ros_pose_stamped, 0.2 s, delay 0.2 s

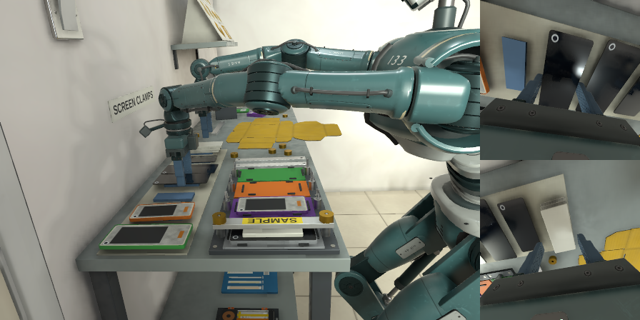R 644 -221 77, -1 0 -100, 17 -99 0, 66. L 620 47 25, 1 -1 -100, 16 -99 1, 66. Base. Camera 264 775 343, 25 -91 -34, -97 -24 -7
right_pose: {position: {x: 0.6439, y: -0.2211, z: 0.0766}, orientation: {x: 0.996, y: 0.084, z: -0.003, w: 0.001}}
right_gripper: {position: 0.0657}
left_pose: {position: {x: 0.6203, y: 0.0469, z: 0.0250}, orientation: {x: 0.997, y: 0.079, z: 0.003, w: 0.005}}
left_gripper: {position: 0.0660}
base: {forward: 0.0000, left: 0.0000, turn_left: 0.000}

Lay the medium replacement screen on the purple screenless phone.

right_pose: {position: {x: 0.6436, y: -0.2212, z: 0.0769}, orientation: {x: 0.996, y: 0.084, z: -0.003, w: 0.001}}
left_pose: {position: {x: 0.5860, y: 0.0566, z: 0.0848}, orientation: {x: 0.997, y: 0.079, z: 0.003, w: 0.005}}
left_gripper: {position: 0.0602}
base: {forward: -0.0001, left: 0.0001, turn_left: 0.000}
